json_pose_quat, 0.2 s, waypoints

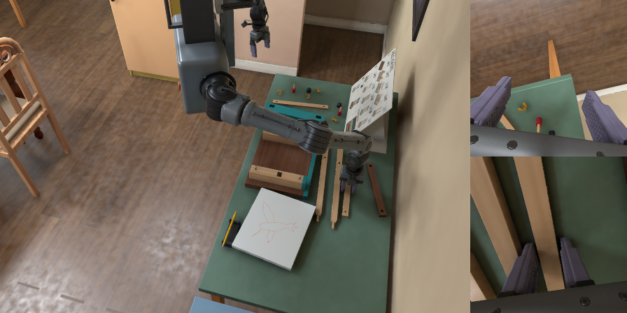R 550 -338 13, 0 0 -100, 92 -40 0, 33. L 338 499 171, 8 -5 -100, 78 62 3, 94. Base. Camera -65 -1324 1464, 9 65 -75, 99 -16 -2
{"right": {"position": [0.550, -0.338, 0.013], "rotation": [0.002, -0.836, -0.549, -0.001], "gripper": 0.033}, "left": {"position": [0.338, 0.499, 0.171], "rotation": [0.045, 0.435, 0.899, -0.004], "gripper": 0.094}, "base": [0.000, 0.000, 0.000]}

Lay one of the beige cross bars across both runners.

{"right": {"position": [0.551, -0.338, 0.013], "gripper": 0.000}}
